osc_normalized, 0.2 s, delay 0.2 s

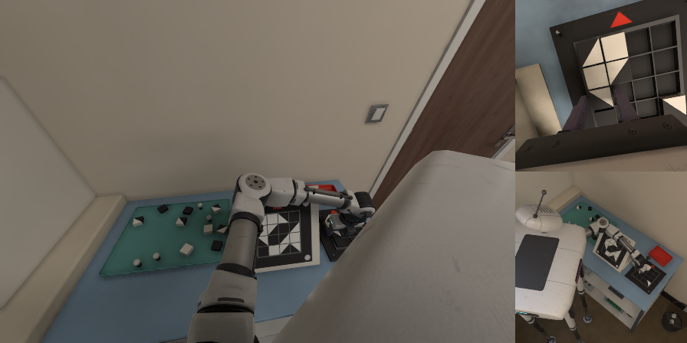R 346 -576 37, 17 -11 -98, -55 -83 0, 47. Base. Head -40 37. Camera 236 -56 667, 61 -52 -60, -65 -76 0

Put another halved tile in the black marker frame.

[0.114, -0.113, 0.260, -0.001, -0.001, 0.028, 0.15, 0.000, 0.000, 0.000, 0.000, 0.000]
